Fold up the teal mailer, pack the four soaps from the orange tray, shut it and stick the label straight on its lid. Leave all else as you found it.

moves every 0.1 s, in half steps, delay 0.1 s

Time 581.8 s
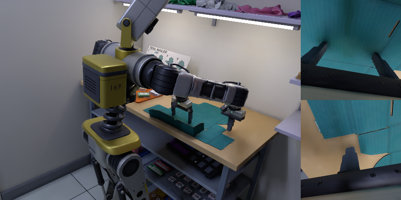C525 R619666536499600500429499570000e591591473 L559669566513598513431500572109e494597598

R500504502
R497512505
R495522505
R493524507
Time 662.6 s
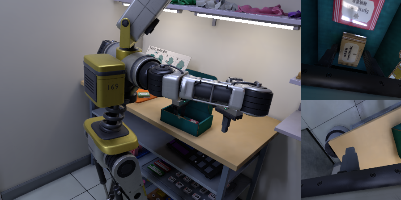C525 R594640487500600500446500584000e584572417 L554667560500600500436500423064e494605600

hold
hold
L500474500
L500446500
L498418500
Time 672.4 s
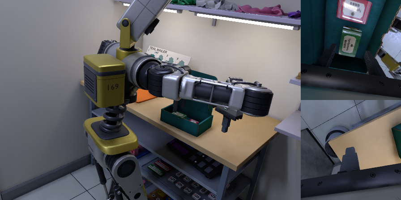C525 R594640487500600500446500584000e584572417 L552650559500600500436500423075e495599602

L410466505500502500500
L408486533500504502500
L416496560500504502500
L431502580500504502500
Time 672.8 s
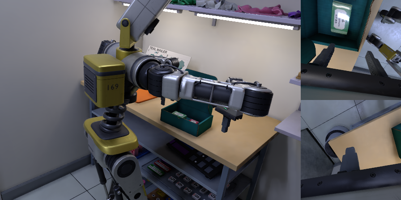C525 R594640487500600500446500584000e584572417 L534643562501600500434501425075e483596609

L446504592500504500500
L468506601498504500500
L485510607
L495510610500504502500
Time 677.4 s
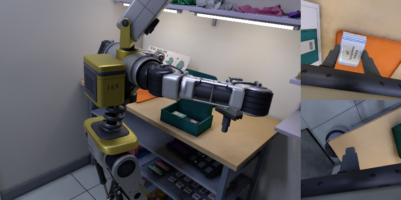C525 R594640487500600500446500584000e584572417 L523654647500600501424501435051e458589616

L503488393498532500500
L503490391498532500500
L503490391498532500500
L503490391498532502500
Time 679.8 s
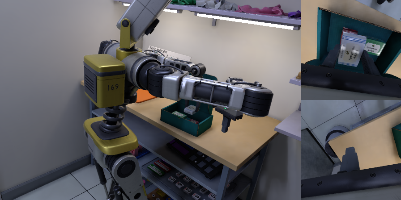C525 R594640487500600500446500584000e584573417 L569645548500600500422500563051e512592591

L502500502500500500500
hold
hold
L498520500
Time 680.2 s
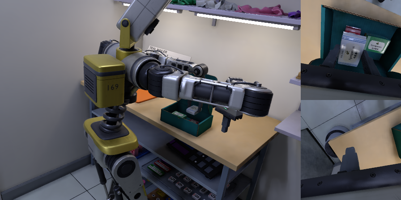C525 R594640487500600500446500584000e584573417 L571645548500600500423500564051e513592590

L498544498
L498560498
L500562498
L500554500
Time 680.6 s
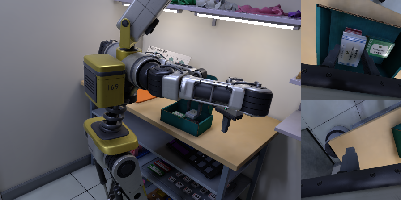C525 R594640487500600500446500584000e584573417 L571653547500600500423500564051e512595589

L500540500500502500513
L500520500
hold
hold
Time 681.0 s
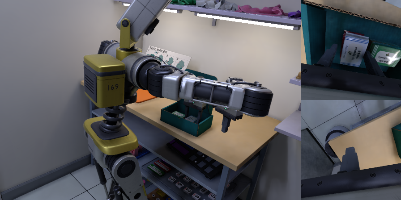C525 R594640487500600500446500584000e584573417 L571661547500600500424500565064e512599588

hold
hold
R493486521502496498500 L500474500
R486470542504490497500 L498446500498498498494
R479452564505486495500 L488428502496490499500
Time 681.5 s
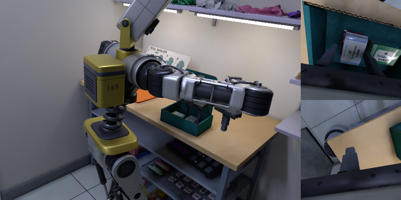C525 R593638490501600501444500583000e585572418 L571658547500600500424500565064e512598588

R474444576505482495500 L474430504492482499484
R470440585507480495500 L462452503488474500500
R470438587507480493500e517464574 L452480505486468500490
R472438587507482493500 L448496503484466500500
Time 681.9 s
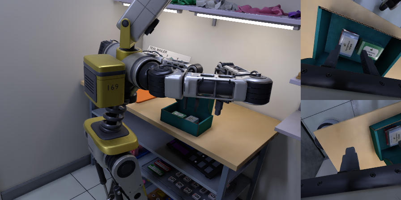C525 R587627506504600506434499575000e589568429 L564646548501600494415504552039e508594594

R472438587507482493500 L450496505484464498490
R472440585507480495500 L448496505484464498500
R470440585507480495500 L450494505484464498490
R470440585507480495500 L450496505482466501500
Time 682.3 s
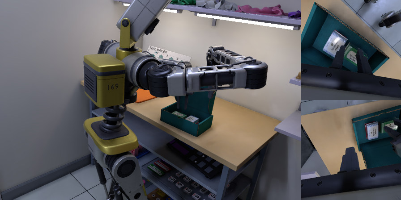C525 R581613524508599512424499564000e591561445 L553645549506598483404511527019e496597603

R470438585507482493500 L450496505482466501491
R472438585507482493500 L450494505484466498500
R472440585507484495500 L450494505486464498491
R481452577506496497500 L453496509484464500500
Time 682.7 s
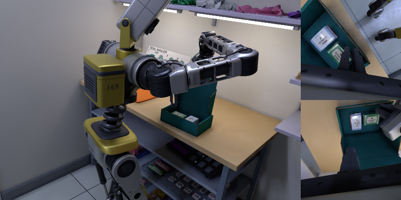C525 R575600543511598517416500554000e588555462 L543644550513595473401513501000e482599609

R489464568504510499500 L455496512484466500500
R501480550501524504500e478482545 L459496522484466498500
R509494533499534506500 L464496529484466498500
R514502524499538506500 L473498536484464498500
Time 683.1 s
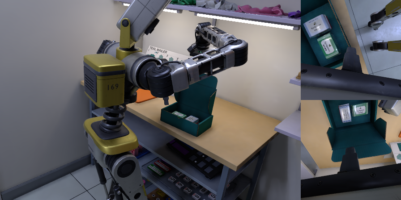C525 R573594555511598518421498562000e583550475 L533643554522592466404513473000e465599613

R512502525499536506500 L485498540484464498500
R512502525499536508500 L496498545484466498500
R512502525499536508500 L505498548484466500500
R511502523499536506500 L509500549484466500500
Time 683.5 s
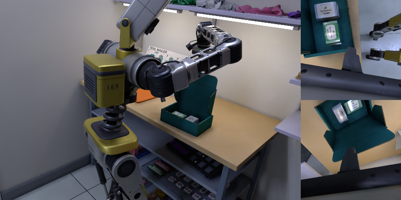C525 R576594561510599514441495581000e580550482 L531642562532587462415509448000e449595614

R511502523499536506500 L511500553484464498500
R512502525499536506500 L519504560481468495500
R510502525497536506500 L530512570479472491500
R509502521499530506500 L546522580478480485500
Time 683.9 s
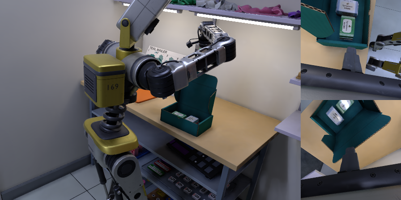C525 R578594566508599510465494594000e577550488 L534643574543581460430502428000e441592613

R506502517499522504500 L556530583479490479500
R505500507500512502500 L566534580478498475500
L567538571478502475500
L566540539479510477500
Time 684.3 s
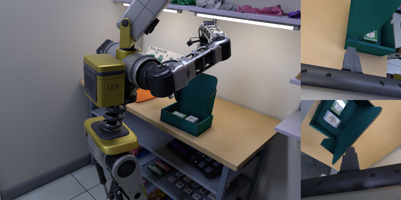C525 R579595569507599508479494598000e573551493 L546649592557566451435500424000e443598612

R500500500500500500500 L565540501479518477500
L564540467479522477500
L559538447483522480500
L555524444490516489500
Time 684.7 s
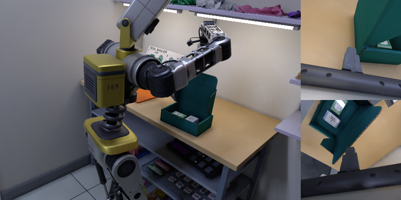C525 R579595569507599508479493598000e574551493 L560658590559546434426499433000e458612607

L548508453
L528500472500502498500
hold
hold
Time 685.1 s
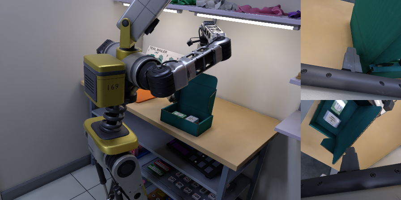C525 R579595568507599508479493598000e574551493 L568659582557542429422500437000e469618602

hold
hold
hold
R502512502 L495500493
R506522503 L490500485
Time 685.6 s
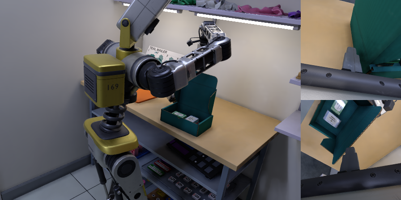C525 R579595569507599508479493597000e574551493 L568659582557542430422501437000e469618602

R506522503 L492500487
R505516503 L497500494
R502514502
R500514502
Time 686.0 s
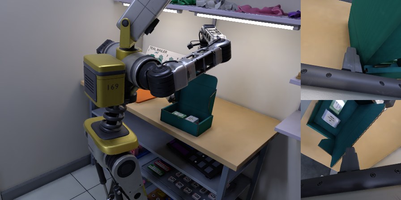C525 R580599569507599508479493598000e574553493 L566659580557542430422501437000e467618603

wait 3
R500512500
L500502502
hold
L502502502
hold
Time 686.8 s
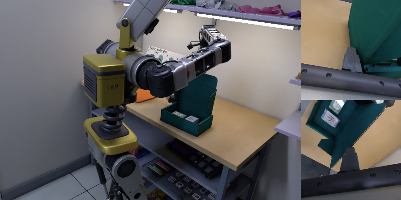C525 R580599569507599509479493597000e574553493 L566660580557542430422501437000e467618602

hold
R493512491
R483512482
R478514475500500500500
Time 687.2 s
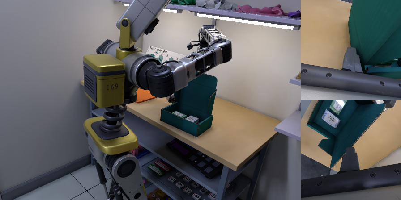C525 R579599568507599509479493597000e575553492 L567660580557542429422501437000e468618602

R476516471502500498500
R473518469502500498500
R473522469504500497500
R473526467503500495500
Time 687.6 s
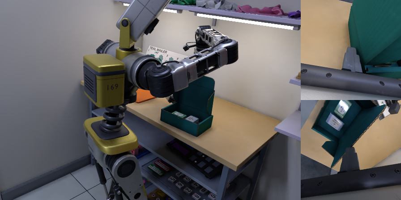C525 R574599562509599511479491597000e579552486 L567659580557542430422501437000e468618602

R471530466505500495500
R469534464507500493500
R469538464507500493500e513498466
R471540466507500493500
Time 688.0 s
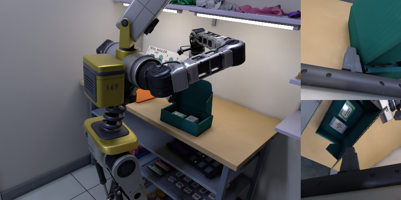C525 R568602554514598517478486597000e582551478 L566659580557542430422501437000e468618602

R471542468509500493500
R473544469511500490500
R476544471513500490500
R478544473512500488500
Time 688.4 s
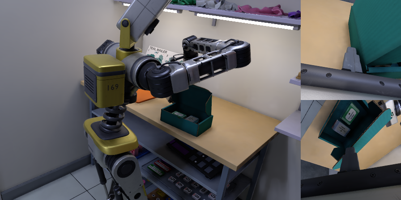C525 R562609547520595524477481596000e585551472 L567660580557542430422501437000e467618603

R478546475512500488500
R483550478514500488500
R485552482514500488500
R488552486513500490500
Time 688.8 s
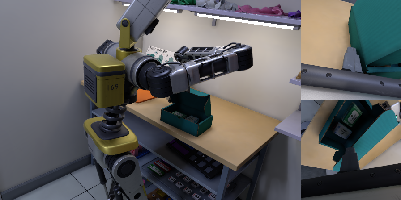C525 R558618542528590534475473593000e586553469 L567660580557542430422501437000e467618603

R490550489509500493500
R493550491507500495500
R495548493503500495500
R497550496500500500500
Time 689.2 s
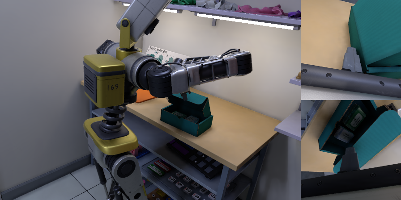C525 R556628540533586540474468591000e587559470 L567660580557542430422501437000e467618603

R500550498495500505500e500522512
R500552498486500512500
R498552498478500517500
R495552497473500522500
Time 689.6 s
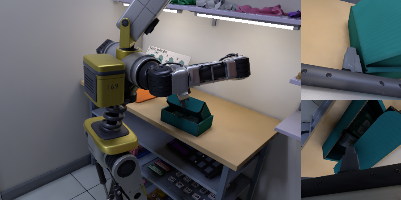C525 R555638539528590534475473593000e587563473 L567660580557542430422501437000e468618602

R495548495471500524500
R495542497477500521500
R498536498482500517500
R498530498488500512500
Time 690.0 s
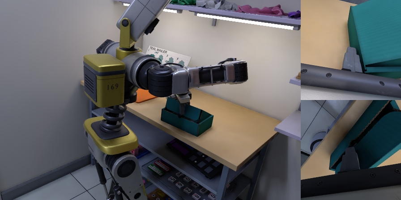C525 R554648538514598516478487597000e587568475 L567660580557542430422501437000e468618602

R498524498491500507500
R500514500
R500506502
hold
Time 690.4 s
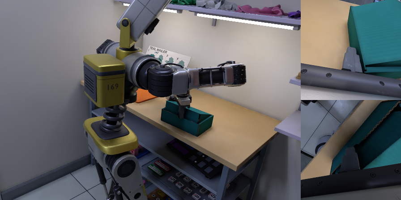C525 R553652537509599510479492597000e587572476 L567660580557542430422501437000e467618602

hold
R500500500 L505490509502496502500
R498500498500500500500 L510476517503492506500
R497500496 L510454513507486507500
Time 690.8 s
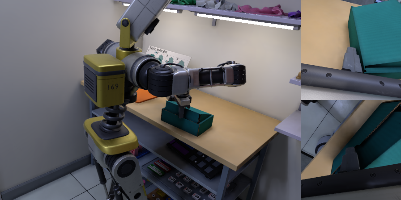C525 R553652537509599511479492597000e587572476 L567658582558543431423500436000e467617603

R497498496 L502440502509480509500
R497498496 L492432487509478509500
L484434474509482509500
L469446450505488505500
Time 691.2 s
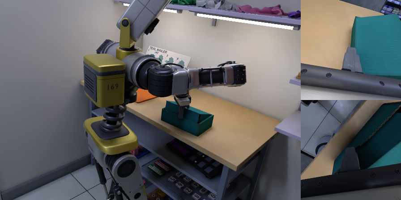C525 R553652536509599510479492597000e587572476 L567646581564551442433500426000e462610608

L456456429
L446464421
L448468420
L454486430
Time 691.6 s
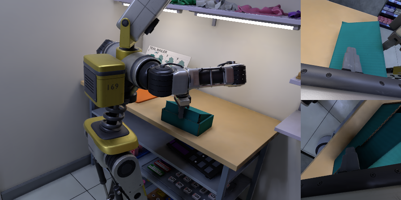C525 R553652536509599510479492597000e587572476 L558637566565553446436500423000e453602612

L464504444
R495498495 L477526465
R488498488 L490540483
R486496484 L495546493
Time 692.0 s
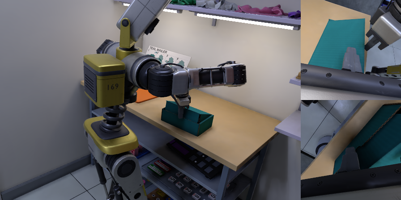C525 R552652535509599510479492597000e587572476 L551639556565553446436500423000e448601612

R488496484 L495544497
R493498491 L498540498
L498534498
L498528500
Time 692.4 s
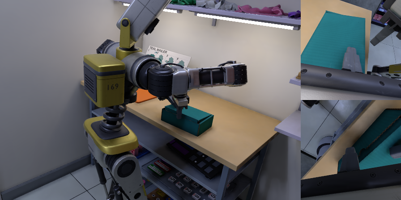C525 R550651533509599511479492597000e587571475 L550647555565553445436500423000e448604610

L498524500
L500516500
hold
hold
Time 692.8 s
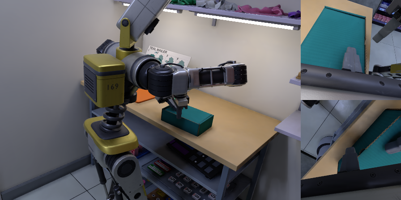C525 R550651533509599510479492597000e587571475 L550651555565552445436500424000e448606610

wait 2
R500476500500500500510 L500478500
R500448500500500500519 L496454503502502502500e500470514
R500418500 L487440510508512499500e494460517
R500406500500500500507 L472452516514522500500e486464512
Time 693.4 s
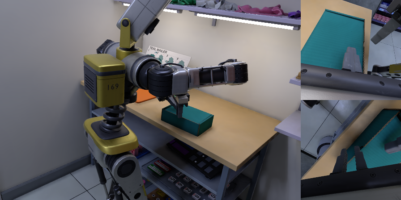C525 R550646533509599511479492597019e588568474 L550646555565553445435500424000e448604611

R500414500 L462472519520528499500
R500434500 L459492522522530499500
R500464500 L459500524522532499500
L459502526520532497500
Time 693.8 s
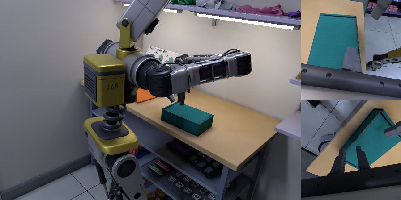C525 R550629533509599511479491597026e587559471 L543640559555560442422510438000e444597613

L459502526520532499500
L459502526522532499500
L459502526522532499500
L457502526522532499500
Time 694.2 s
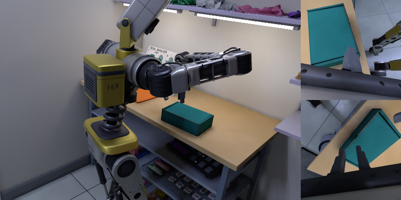C525 R550627533509599511479492597026e587558471 L534640565541569440410519460000e441593613

R500500500 L457500526522532499500
L457502526522532499500
L460502528522532499500
L460502528522532499500
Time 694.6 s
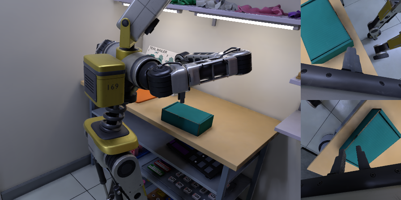C525 R550627533509599511479492597026e587558471 L525640570528578444404525485000e438590613

L460500528522530499500
L458502528522530499500
L458502528522532499500
L460502530522532499500
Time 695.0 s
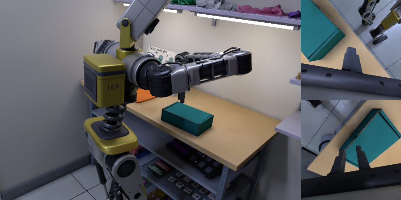C525 R550627533509599511479492597026e587558471 L516640576517586452404526512000e435586613

L460500530520532499500
L460500530520532499500
L460500530522532499500
L462500530522532499500
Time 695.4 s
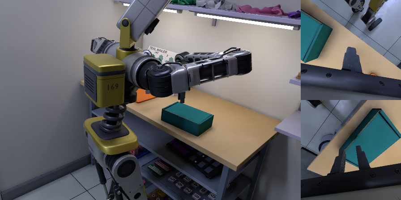C525 R550627533509599511479492597026e587558471 L507641583508593463410523538000e431583612

L462500530522530499500
L460500530522530499500
L460500532522532499500
L462498532522532499500
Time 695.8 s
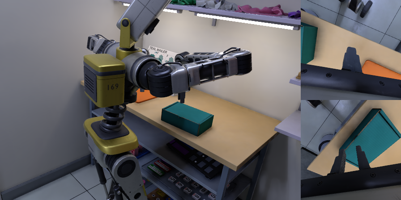C525 R550627533509599511479492597026e587558471 L499641589503598478422516560000e426579611

L462498530522532499500
L464498529520530499500
L469500525518526499500
L476500519514520500500
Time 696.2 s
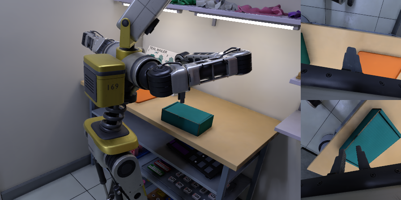C525 R550627533509599511479492597026e587558471 L491640596500600493439505579000e420574607

L486500512
hold
L500500500500500500500
hold
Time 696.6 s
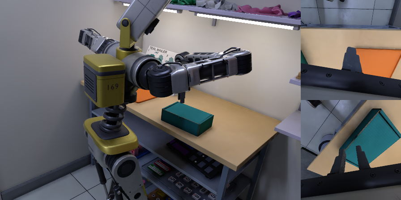C525 R550627533509599511479492597026e587558471 L487640598500600500446500584000e417571606

hold
R498500500500500502500
R492502503501500506500e500496498
R483504506502498514500e500498498
R473506510503496520500e503506495
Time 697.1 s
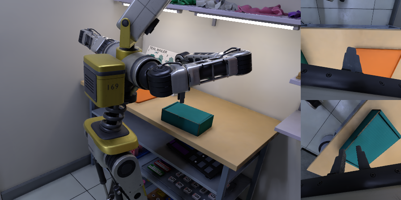C525 R549627533507599511479491597026e587558470 L488640598500600500446500584000e417571606

R465506513506496525500e503510495
R458502518508498531500e503508494
R451498525511498537500e505508491
R446492532514500542500e503514495
